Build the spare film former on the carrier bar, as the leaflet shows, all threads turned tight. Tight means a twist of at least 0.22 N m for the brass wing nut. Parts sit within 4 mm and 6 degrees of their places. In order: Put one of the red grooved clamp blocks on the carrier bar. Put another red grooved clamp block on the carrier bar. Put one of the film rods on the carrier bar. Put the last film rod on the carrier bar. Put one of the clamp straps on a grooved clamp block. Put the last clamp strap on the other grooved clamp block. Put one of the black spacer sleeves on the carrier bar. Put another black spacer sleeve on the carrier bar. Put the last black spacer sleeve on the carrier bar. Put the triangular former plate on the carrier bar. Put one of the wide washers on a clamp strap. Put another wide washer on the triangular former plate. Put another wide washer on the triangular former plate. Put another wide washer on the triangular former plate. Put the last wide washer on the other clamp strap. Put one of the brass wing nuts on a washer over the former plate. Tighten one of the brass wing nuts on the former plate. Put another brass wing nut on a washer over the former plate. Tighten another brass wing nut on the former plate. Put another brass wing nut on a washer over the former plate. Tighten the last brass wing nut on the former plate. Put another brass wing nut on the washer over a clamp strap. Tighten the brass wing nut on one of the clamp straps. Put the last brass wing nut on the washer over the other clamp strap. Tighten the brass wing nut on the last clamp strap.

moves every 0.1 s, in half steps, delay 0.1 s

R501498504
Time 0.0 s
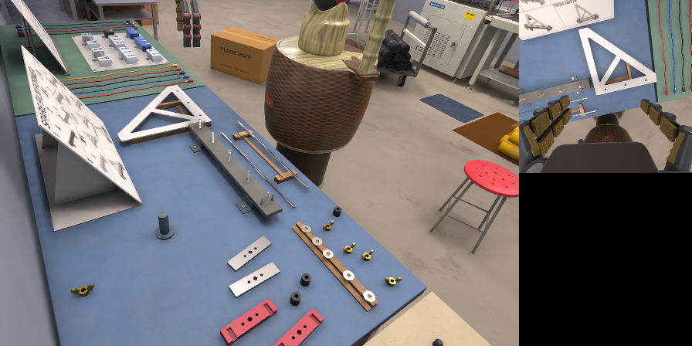C539 R455583500500600500463500593132e530447530

B501505500
B503518500
B505534499
R505496490 B507547499
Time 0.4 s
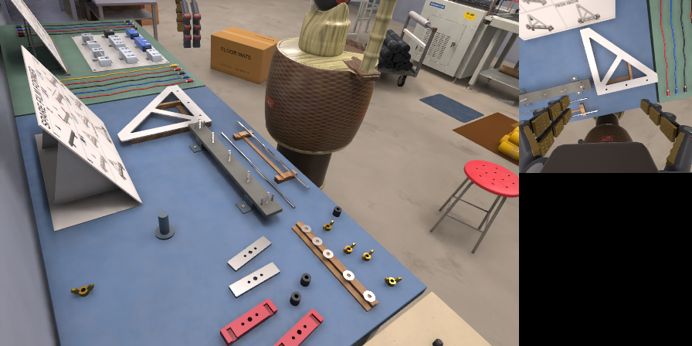C539 R455583497500600499463501593132e531447527

B508553500
B508551500
B506542500
B504526500
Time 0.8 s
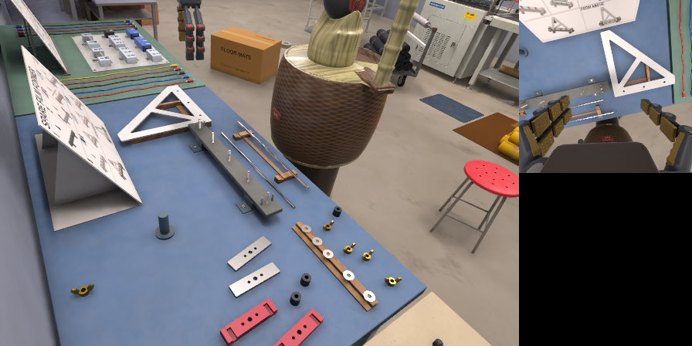C539 R461583475499600501463499593132e536447508

hold
hold
hold
hold
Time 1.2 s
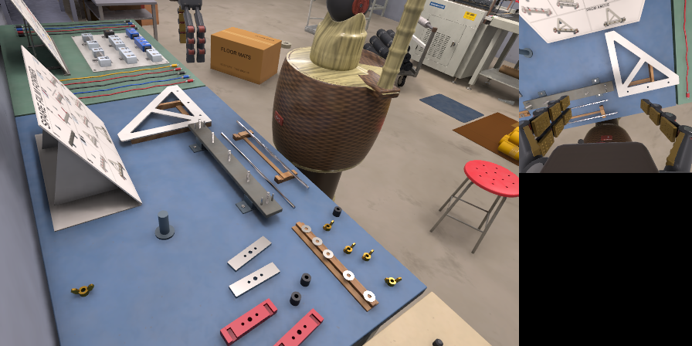C539 R462583473500600500463500593132e537447502

hold
hold
hold
hold
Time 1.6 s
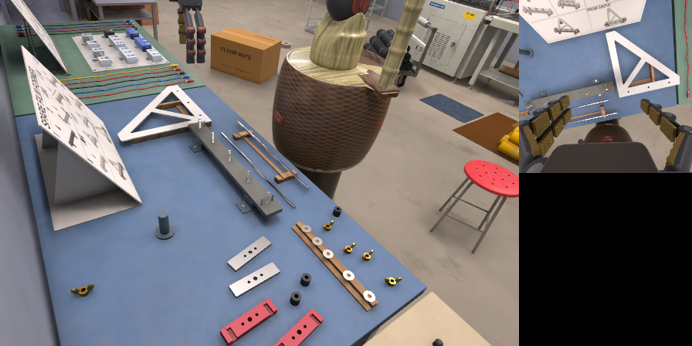C539 R462583471500600500463500593132e537447502

hold
R510504486500500500460
R521510463500500500460
R535522431500498500460
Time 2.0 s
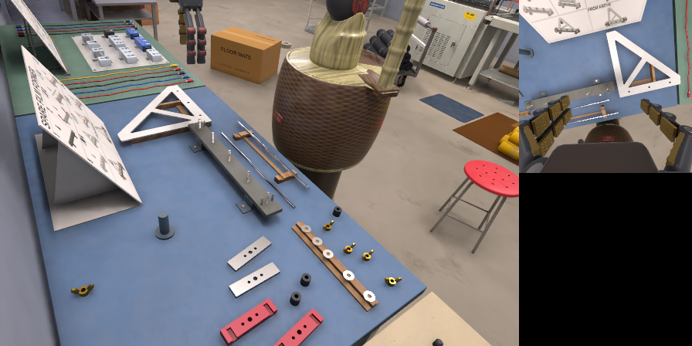C539 R463583470500600500463500593132e537447501

R547530410
R554536394500496500500
R557536389498494501460
R558536387497492499460
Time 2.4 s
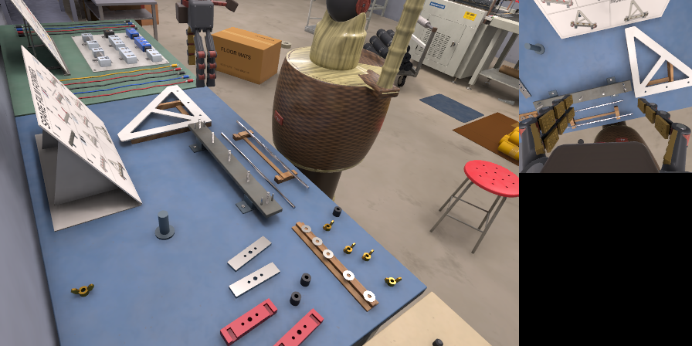C539 R472590451499600502461498592120e537449494

R559538389496490499460
R557538389496490499460
R559538389497490499460
R558536387497490499460
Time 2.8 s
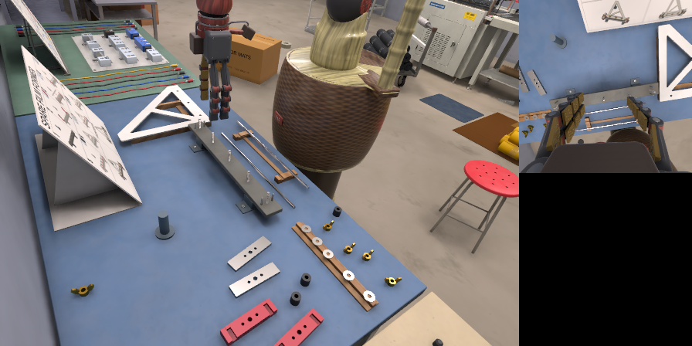C539 R483598428499600501456499590083e536454481

R556538387497490499463
R556538387496490499500
R556538387496490499500
R556536387496490499500
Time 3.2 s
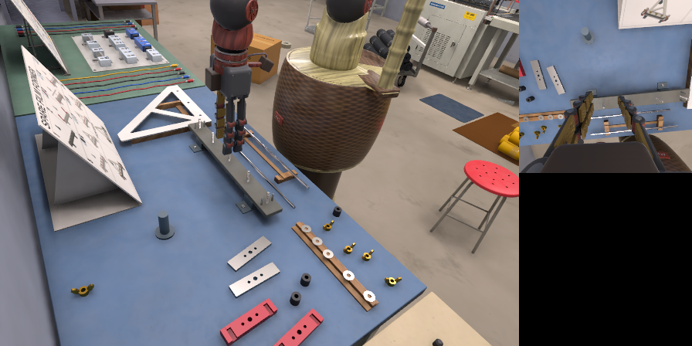C539 R494606404499600501450499586047e536461466

R556536387497490499500
R558536387497490499500
R558538387497490499500
R556538387497490499500
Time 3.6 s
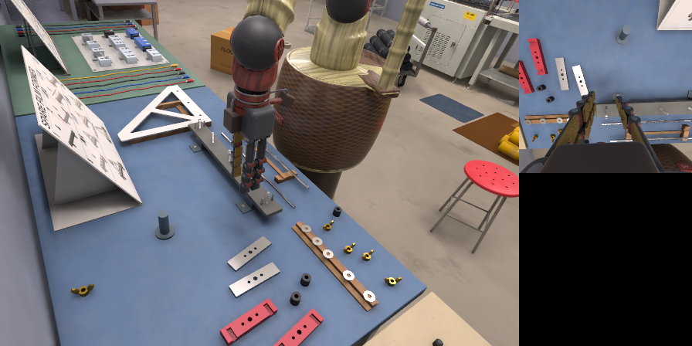C539 R505614381500600501444499583042e539471450

R556538387496490499500
R556536387496490499500
R556538387496490501500
R556536387498490501500
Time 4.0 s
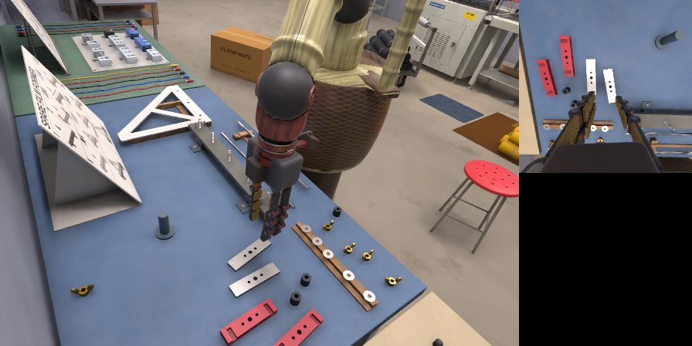C539 R516623358500600501438499579042e543483435

R556538387497492499500
R554540388497494499500
R552542393496494499500
R546542408
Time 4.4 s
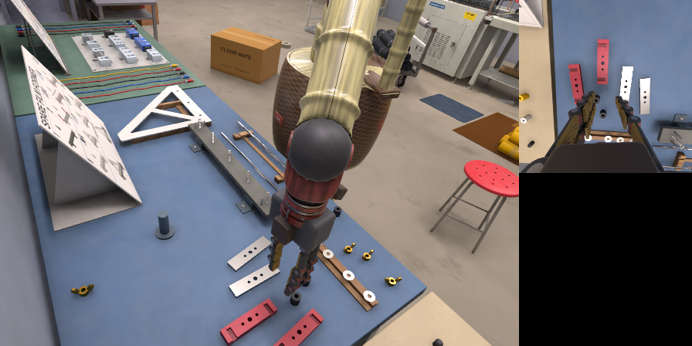C539 R527631335500600502434499575042e548500421

R536538426
R522534454
R511526477
R504512494
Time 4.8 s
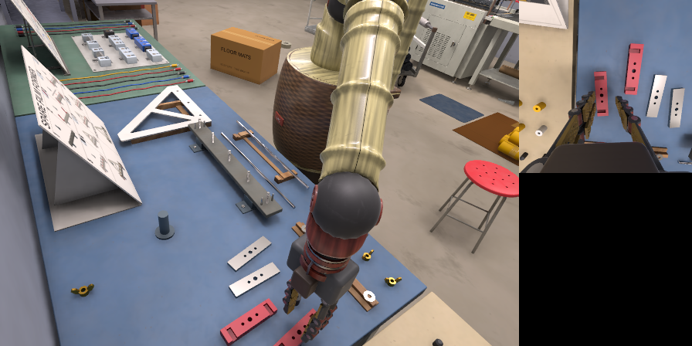C539 R534639321500600501433499575042e552517412

R502500499498498501500
hold
hold
hold
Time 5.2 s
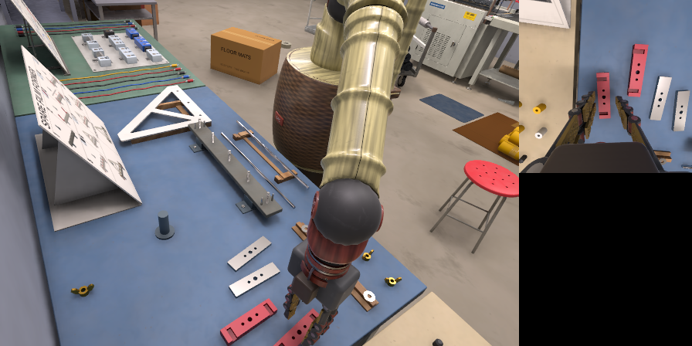C539 R534641320500600500433500574042e553520411

hold
R499496504
R500492506
hold
R502492506
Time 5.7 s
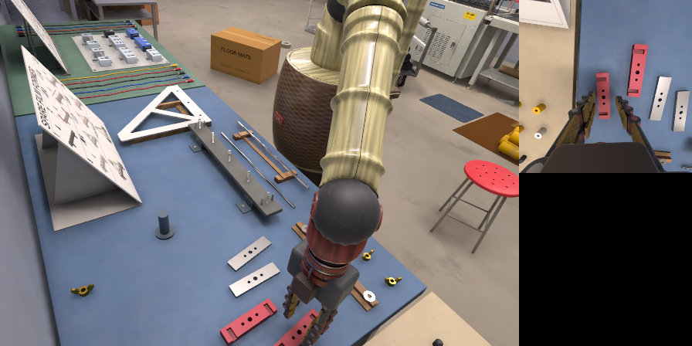C539 R534640320500600500433500574042e553520411

hold
hold
R501506497
R502518495500502500500
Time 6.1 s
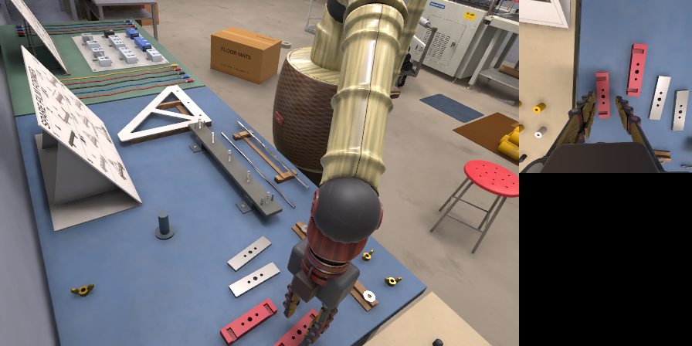C539 R534640321500600500433500574042e553519412

R503528497
R502526499
R503518501
R501512504498500501476
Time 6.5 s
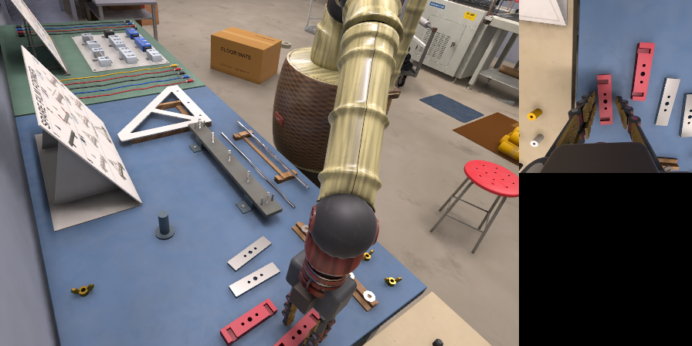C539 R534646319500600500433499575042e553524410

hold
R501498504
hold
hold
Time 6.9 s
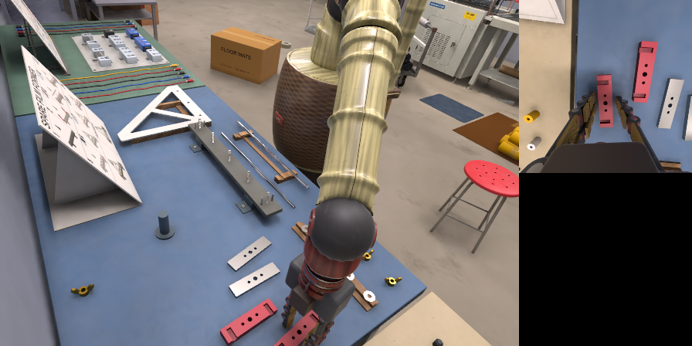C539 R534648319499600500433500575039e553526410

hold
hold
hold
R501494504
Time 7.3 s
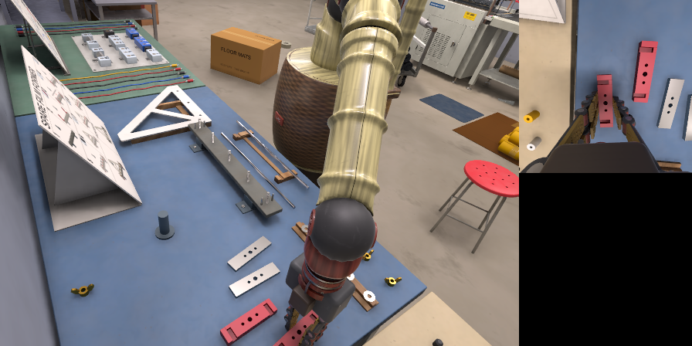C539 R534648319499600500433500575027e553526410

R501486504
R500472506500496500500
R499446511500484500500
R498426520500468500500
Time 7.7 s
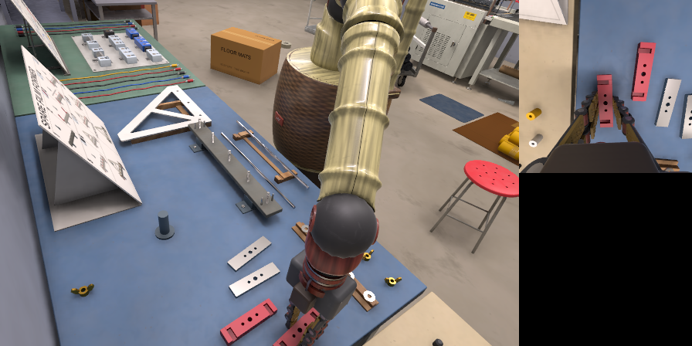C539 R534645319499600500432500573027e553524410

R496414531500448500500
R492414543502430499500
R489426555502418499500
R488442563502412499500
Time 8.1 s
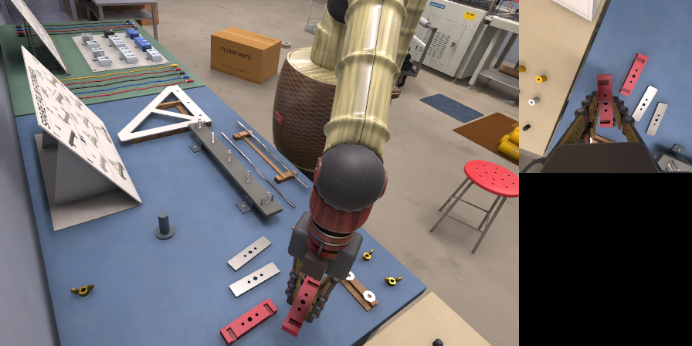C539 R533629326499600499409500542027e553509415

R487462572502408499500
R488470576502408499500
R487480579502408499500
R485486579502408499500
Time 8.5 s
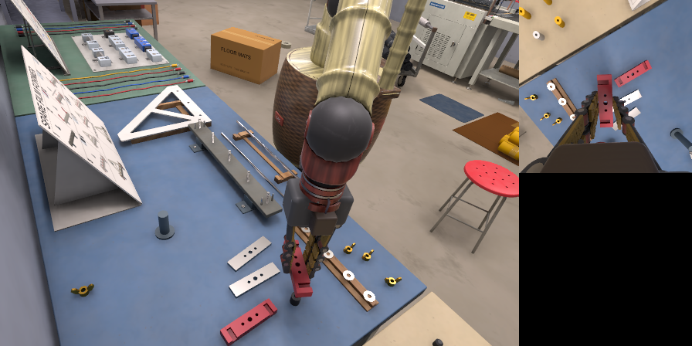C539 R530622340500600499402500480027e551494424

R486492581502408499500
R486494581502408499500
R486494583500408500500
R486494581500408500500
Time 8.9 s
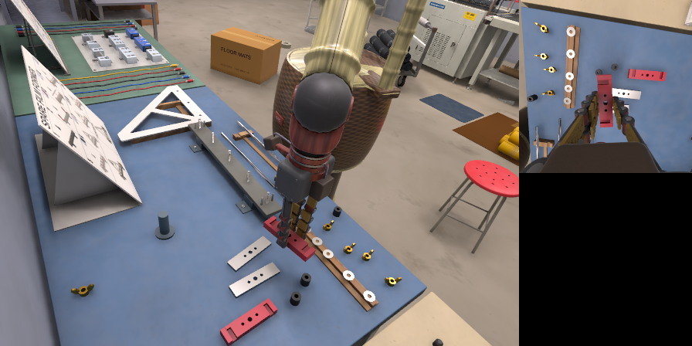C539 R527622356500600500434500425027e550485432

R486496583500408500500
R486496581503406501500
R486498583503406501500
R486498583500410500500
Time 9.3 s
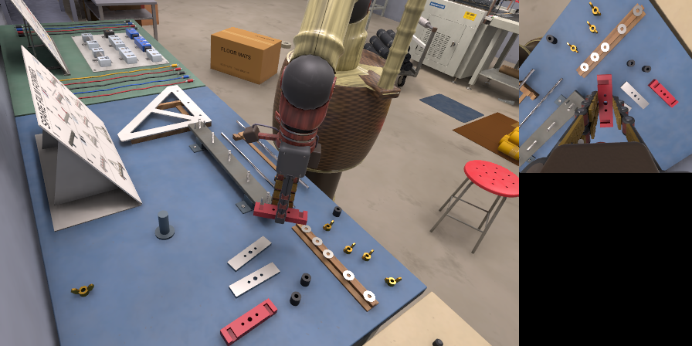C539 R524622372500600500492500400027e548477440

R484502588500418500500
R484504588502430499500
R486510577502448499500
R491514560502468499500
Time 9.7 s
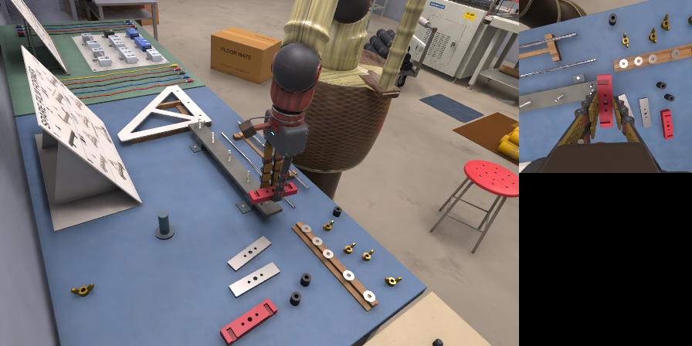C539 R521623389500600500545500411027e546472448

R494514538500484500500
R499510522
R501504508501498502500
hold
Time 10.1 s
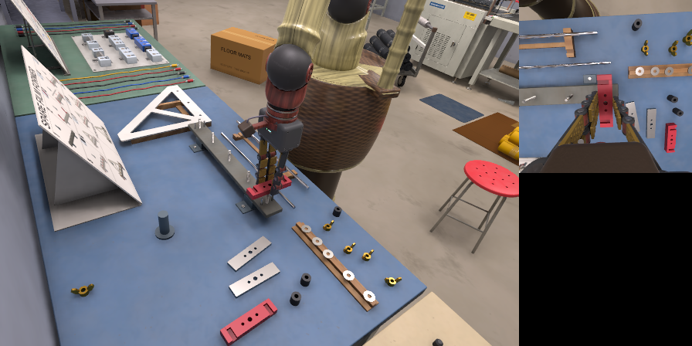C539 R520627395500600500554500416027e544471451

hold
hold
hold
R501500504497500499500
R501506502497498499500
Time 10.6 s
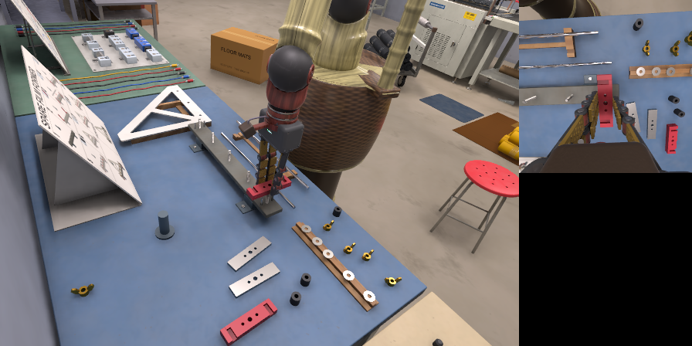C539 R520627395500600501554501416027e545472450

R501508502
R501508502
R501506502498500501500
R501508504
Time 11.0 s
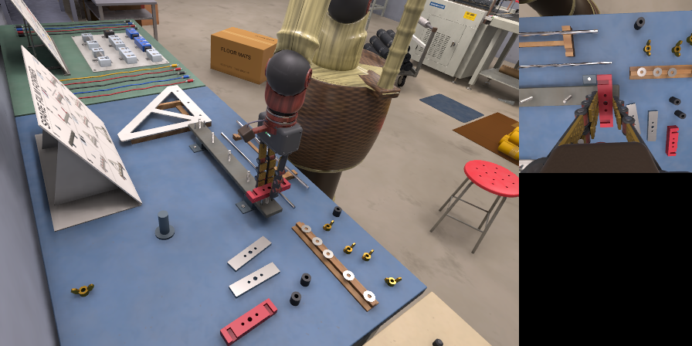C539 R520629395500600500555500416027e544473450

R501506504
R501508504
R501508502
R501508502
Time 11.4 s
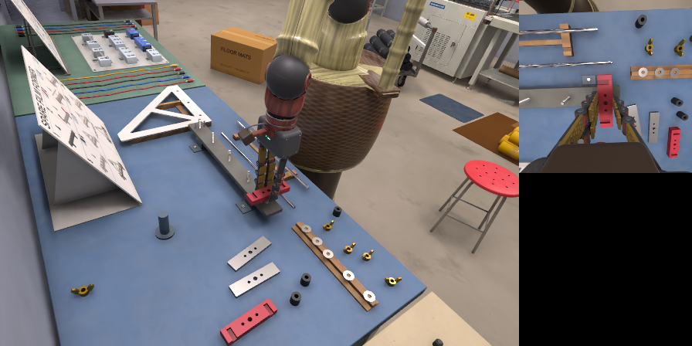C539 R520631395500600499555499416027e544474449

R501508502
R501506504
R501508504
R501506504
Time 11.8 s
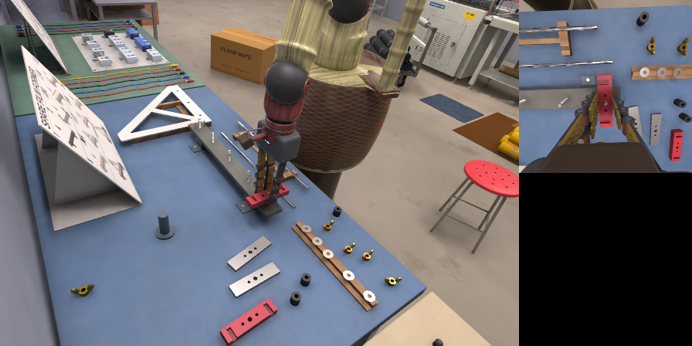C539 R520634395500600499555499416027e543476447

R501508504
R501506504
R501508504
R501508504
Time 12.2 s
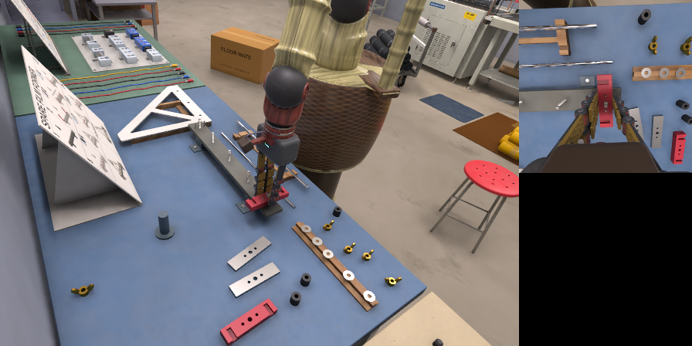C539 R520636395500600499555499416027e543477446

Re492510482
R501500502
hold
hold
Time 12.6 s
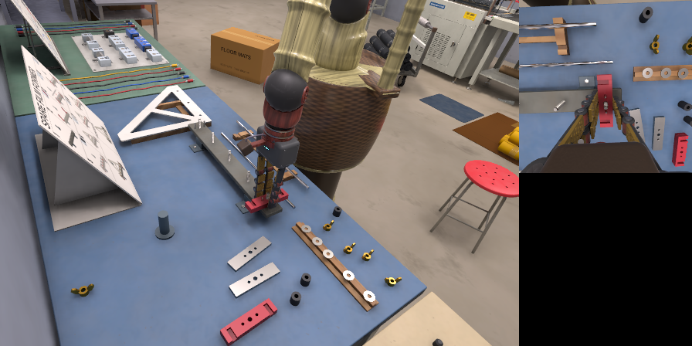C539 R520638395500600499555499416027e542478445

R501496504500500500511
hold
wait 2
R501496502
hold
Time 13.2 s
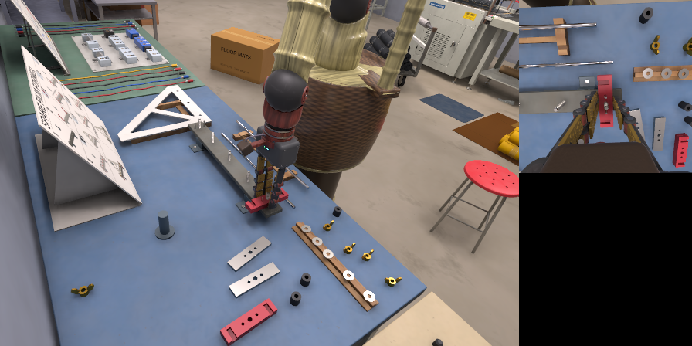C539 R520638395500600499555499416035e542478445

hold
R501482502
R501464502500500500503
R499444484500508500500
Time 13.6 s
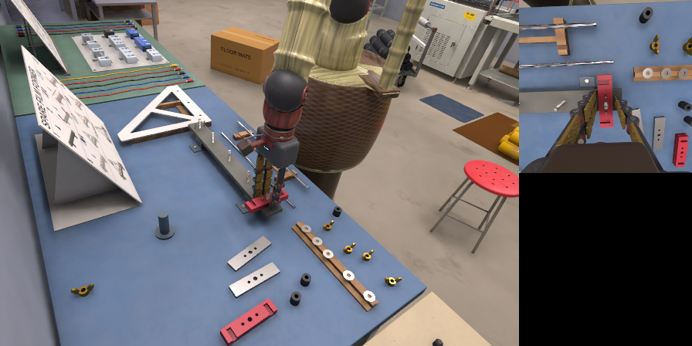C539 R520637395500600500555499416038e542478445

R496434459500518500500
R494446434500540500500
R492468422500564500500
R493490424500582500500
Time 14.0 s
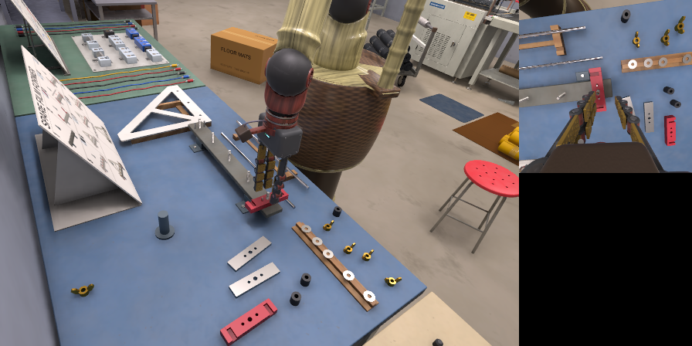C539 R519626388500600499543499410041e544473447

R490494429500590500500
R494496439500590500500
R494494441498590501500
R496496440498590501500
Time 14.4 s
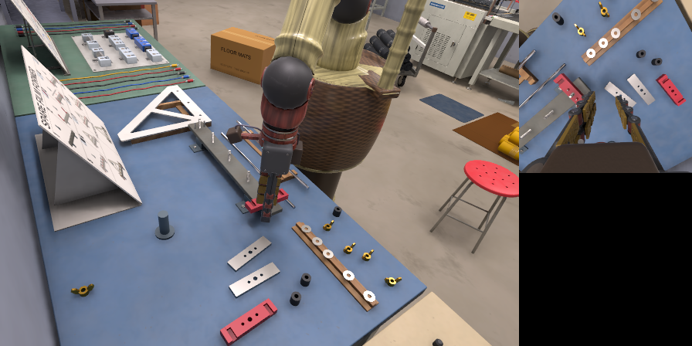C539 R517625373500600500485500401041e544479440

R494496439498590501500
R493496437498590501500
R493498437499588503500
R493496437498588501500
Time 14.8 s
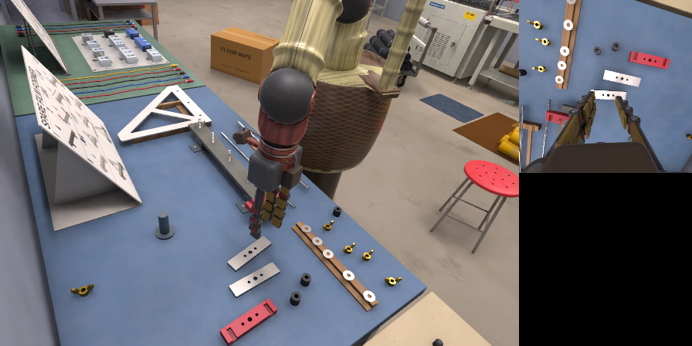C539 R516625360500600500430500428041e543485434

R494498441500590500500
R494498439498590501500
R494502439498590501500
R494504439498590501500
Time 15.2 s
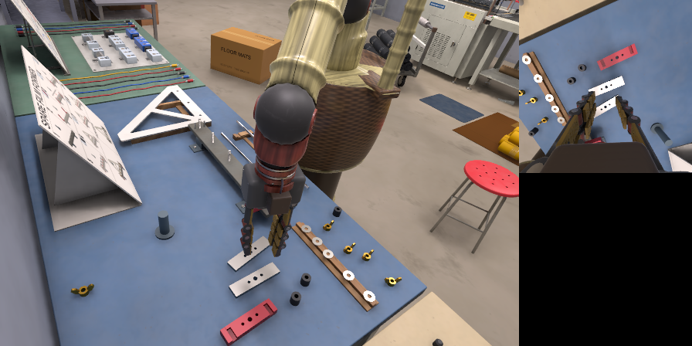C539 R514625347500600501402500483041e543493427

R492508441498590501500
R494516441498588501500
R495526443498588501500
R497540448498580501500
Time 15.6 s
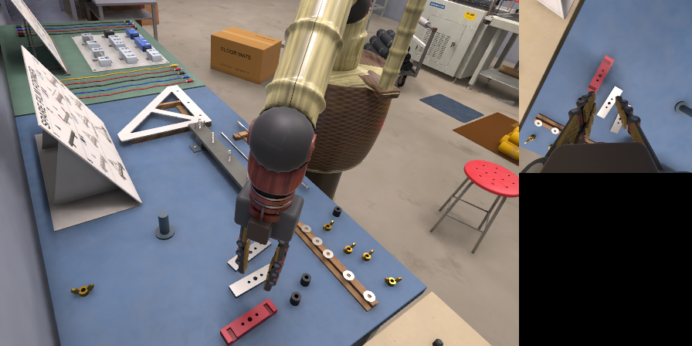C539 R512627334500600500410499543041e542504421

R496554457498564501500
R497554473498542501500
R500542487498520501500
R502518499
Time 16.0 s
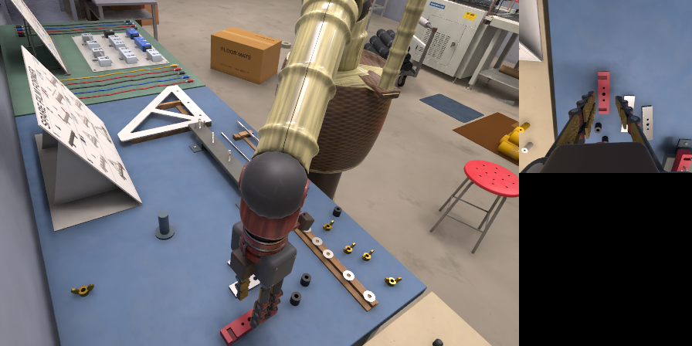C539 R511638325500600501438499579041e541520414

R503504503498500501500
R501494504
hold
hold
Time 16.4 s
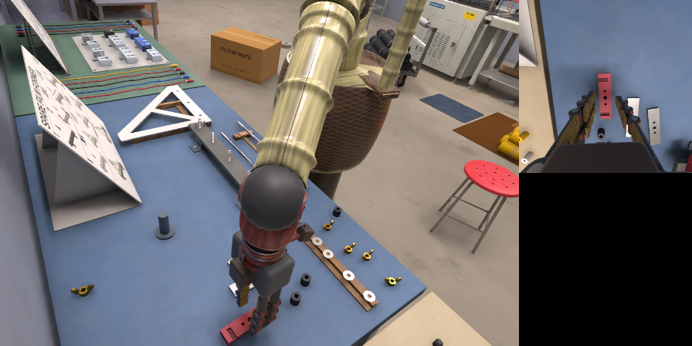C539 R511640324500600501441499580041e541522414

R501508502
R501518502498500501500
R501528504
R501526504
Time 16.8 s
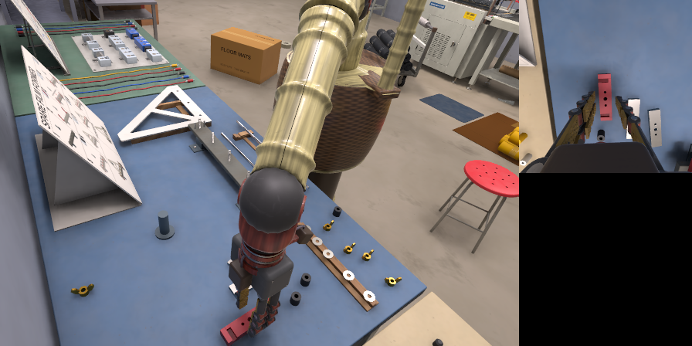C539 R511643324500600500440500580041e541524413

R502520506
R501510504500500500476
R501502504
hold
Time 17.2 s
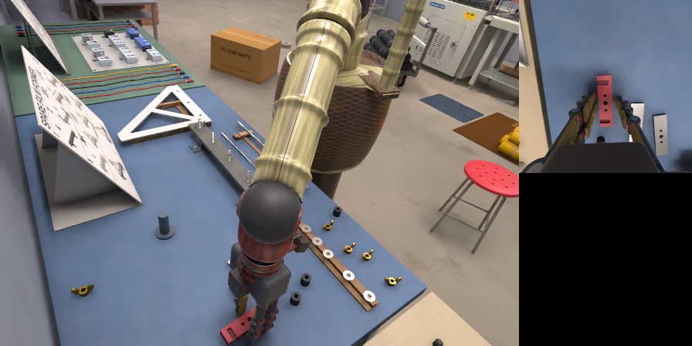C539 R511647324500600500441500580041e540527413

hold
hold
hold
hold
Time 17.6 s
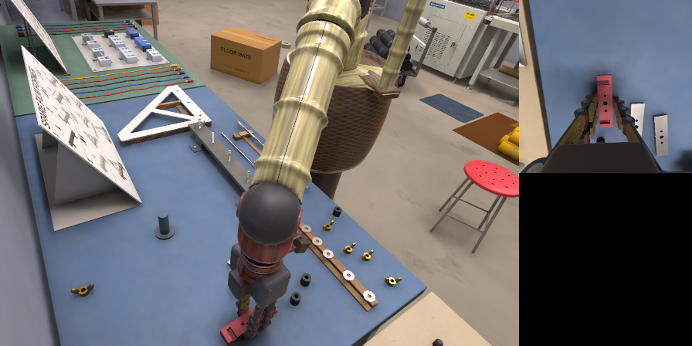C539 R511648324500600500441500580028e540527413

hold
R501494504
R501486504
R501472504
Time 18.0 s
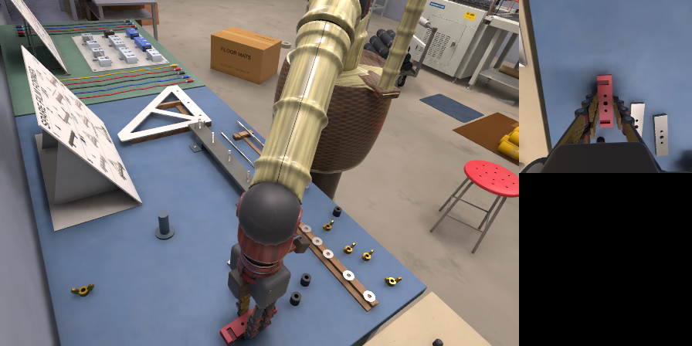C539 R511648324500600500441500580027e540527413

R499446511
R496424520
R488406540
R484404563
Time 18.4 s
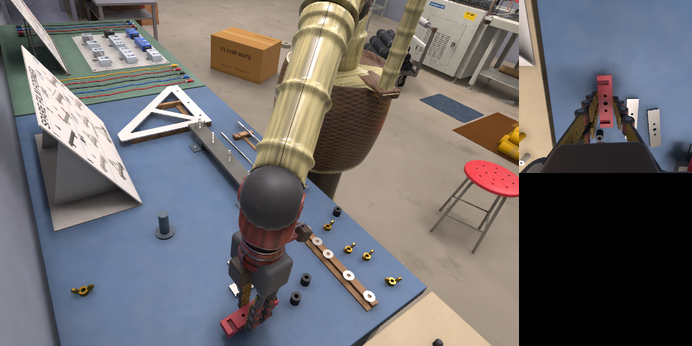C539 R511640326499600500440500580027e541519415

R475418587500502500500
R470438608
R465462620
R463476625502502499500
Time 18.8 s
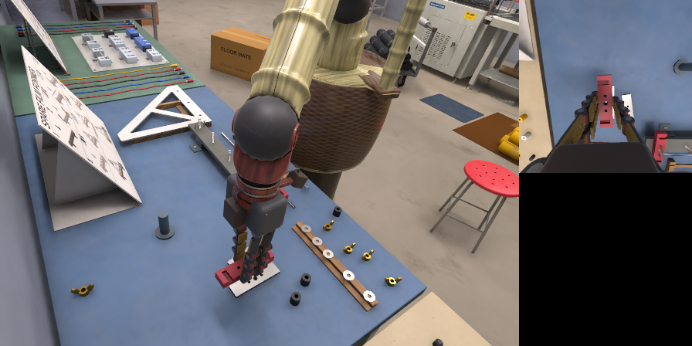C539 R506624341499600498441501581027e539497426

R464490629
R463494631
R463496631502502499500
R462494629
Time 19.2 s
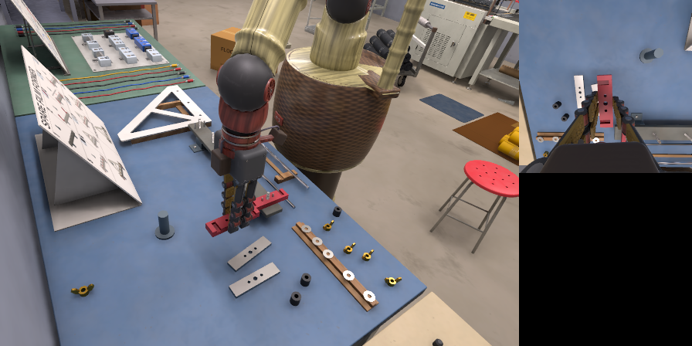C539 R499622366499600498442501581027e535483439

R464494629
R464496629503502501500
R464496629
R464496629
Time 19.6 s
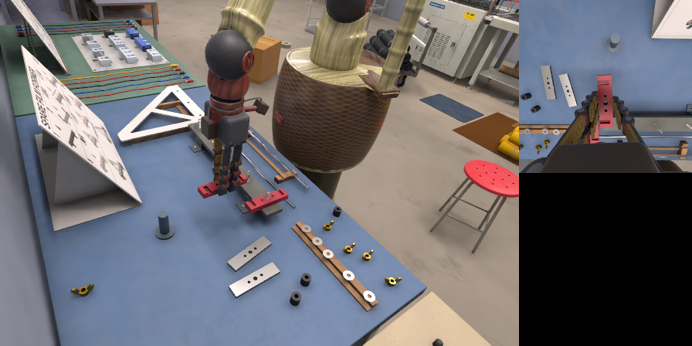C539 R492622392500600498443501582027e531475452

R462496629502502499500
R463496631
R462496629
R464496629503502501500
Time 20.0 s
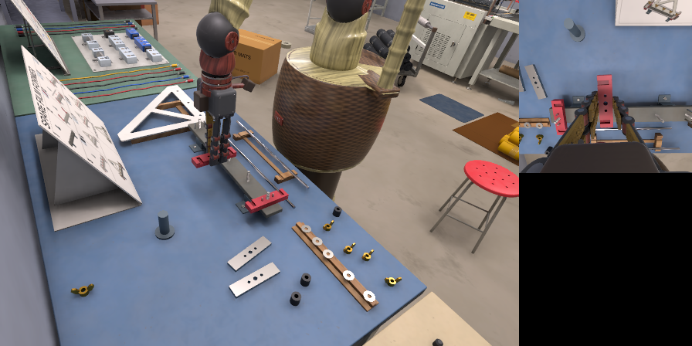C539 R484622417500600498444501583027e527469465

R464496629
R464496629
R462498628
R463500625502502499500
